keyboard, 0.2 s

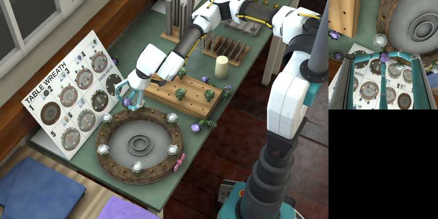R -150 1335 1096, -34 93 14, -53 -7 -84, 33, tips 0 -19 198, 21 13 199, -20 13 199. Base. Camera 2229, 0 78 62, 100 1 0

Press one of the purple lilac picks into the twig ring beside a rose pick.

> f5 x4
